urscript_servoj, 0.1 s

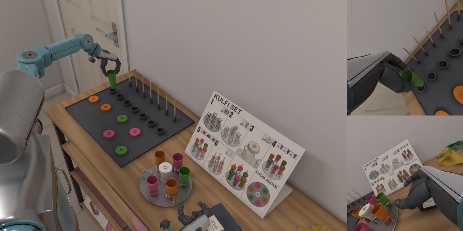R joints 60 55 -80 109 -3 -11 147, 517 -87 143, 10 93 -34, 99 -11 0, 29, tips 15 16 124, 15 77 125, 6 43 74. L joints 73 90 -76 55 111 -49 -28, 398 737 146, 0 0 -100, -97 -25 0, 35, tips 15 -20 124, 21 -70 126, 4 -69 125. Torso joints 338. Base. Camera 275 -646 1083, 23 71 -67, 95 -30 1
servoj([1.0441, 0.9561, -1.4001, 1.9111, -0.0542, -0.1952, 2.5719]) # right
rq_move(177) # right
set_thumb([0.015, 0.016, 0.124]) # right
set_index([0.015, 0.077, 0.125]) # right
set_middle([0.006, 0.043, 0.074]) # right
servoj([1.2813, 1.5728, -1.3281, 0.9624, 1.9400, -0.8559, -0.4845]) # left
rq_move(162) # left
set_thumb([0.015, -0.020, 0.124]) # left
set_index([0.021, -0.070, 0.126]) # left
set_middle([0.004, -0.069, 0.125]) # left
set_torso([0.338])
set_base([0.000, 0.000, 0.0000])

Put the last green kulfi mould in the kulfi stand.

rq_move(178) # right
set_thumb([0.016, 0.017, 0.124]) # right
set_middle([0.006, 0.044, 0.073]) # right
servoj([1.2674, 1.6618, -1.3077, 1.2507, 1.7637, -0.8079, -0.1889]) # left
rq_move(201) # left
set_thumb([0.016, -0.034, 0.122]) # left
set_index([0.021, -0.061, 0.124]) # left
set_middle([0.005, -0.065, 0.124]) # left
